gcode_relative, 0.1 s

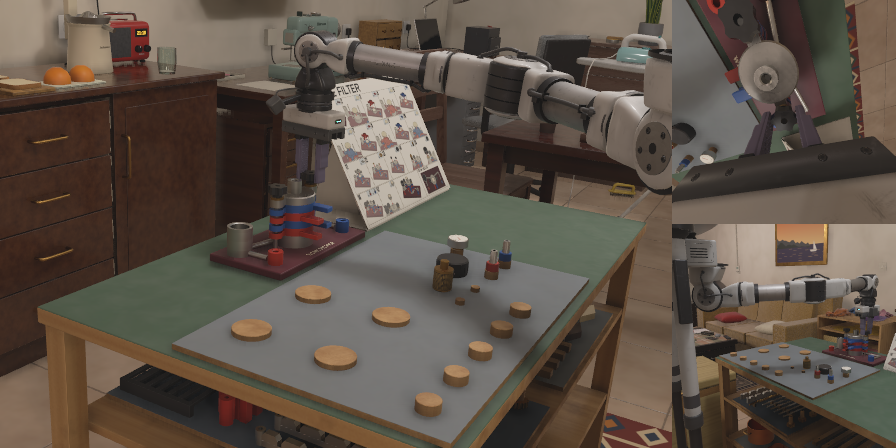R 916 -97 133, 0 0 -100, 100 3 0, 32. Base. Camera -31 969 497, 61 -73 -31, -76 -65 6

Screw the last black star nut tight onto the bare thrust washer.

G91 G1 X0.0 Y0.0 Z0.0 A0.0 B0.0 C-11.9 S0.3
